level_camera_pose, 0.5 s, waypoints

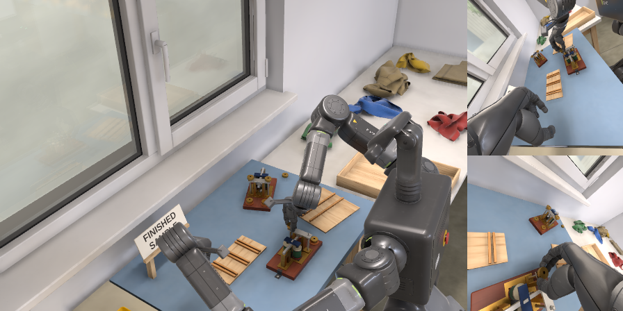R 143 1068 1235, 1 100 0, -14 1 99, 18, tips 15 31 124, 23 65 125, 6 63 125, -10 43 56, -22 42 51. L -115 975 953, 0 100 1, -25 1 -97, 17, tips 15 -24 124, 15 -69 126, 7 -43 74, -10 -40 66, -21 -40 59. Base. Camera 1167, -2 54 84, 100 4 0
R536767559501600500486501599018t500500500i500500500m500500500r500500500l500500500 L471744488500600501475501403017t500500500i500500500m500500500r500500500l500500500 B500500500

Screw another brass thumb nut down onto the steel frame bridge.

R536767559500600500463500593025t499496500i501503500m501504500 L471744489500600501475501403017m500500499
